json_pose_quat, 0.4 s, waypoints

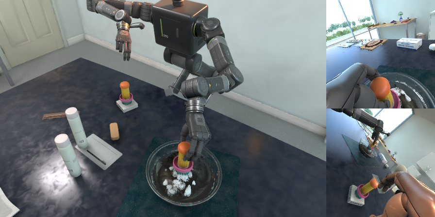R 405 -67 203, 38 17 -91, 53 76 37, 62, tips 15 8 124, 24 85 125, 6 86 125, -10 40 66, -21 39 60. L 703 526 178, 46 -2 -89, -46 -86 -21, 31, tips 16 -21 124, 24 -67 125, 7 -67 125, -10 -43 56, -22 -41 51. Base. Camera 1103 758 765, -59 -48 -65, -64 77 1
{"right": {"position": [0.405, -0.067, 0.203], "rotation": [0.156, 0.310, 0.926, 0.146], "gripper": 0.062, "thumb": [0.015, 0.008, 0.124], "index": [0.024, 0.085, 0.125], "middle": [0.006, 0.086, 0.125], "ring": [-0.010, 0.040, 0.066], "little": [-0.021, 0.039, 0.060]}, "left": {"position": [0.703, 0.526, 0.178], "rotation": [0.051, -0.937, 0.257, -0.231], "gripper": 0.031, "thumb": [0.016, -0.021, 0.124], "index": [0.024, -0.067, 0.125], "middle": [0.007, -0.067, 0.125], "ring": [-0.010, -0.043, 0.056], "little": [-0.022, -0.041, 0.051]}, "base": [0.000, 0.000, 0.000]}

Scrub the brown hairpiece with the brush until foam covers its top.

{"right": {"position": [0.405, -0.066, 0.203], "gripper": 0.063, "middle": [0.006, 0.085, 0.125], "ring": [-0.010, 0.041, 0.066], "little": [-0.021, 0.039, 0.059]}, "left": {"position": [0.709, 0.502, 0.160], "rotation": [0.050, -0.937, 0.258, -0.230], "gripper": 0.016, "thumb": [0.019, -0.053, 0.114], "index": [0.022, -0.052, 0.120], "middle": [0.005, -0.053, 0.119], "ring": [-0.010, -0.043, 0.055], "little": [-0.021, -0.041, 0.052]}}
